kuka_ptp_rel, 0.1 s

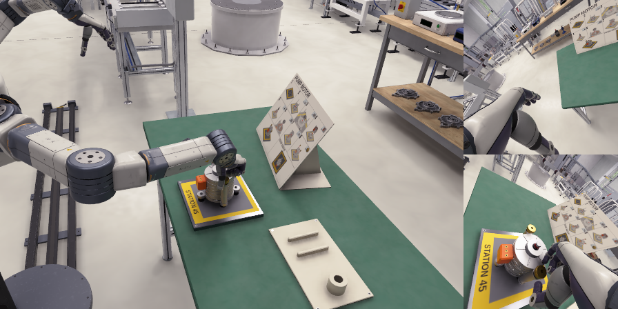R joints 106 83 -112 75 118 -55 -43, 530 -564 982, 0 0 -100, 89 45 0, 23, tips 16 20 106, 17 73 107, 6 44 74, -10 40 66, -21 39 60. L joints 116 34 -79 110 83 -98 74, 496 86 1226, 0 0 -100, -100 0 0, 96, tips 15 12 123, 21 -106 124, 4 -106 125, -13 -107 122, -28 -104 102. Torso joints 696. Camera -127 -1220 1714, 60 58 -56, 71 -70 4

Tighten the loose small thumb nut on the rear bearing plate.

R: GRIP(17.3)
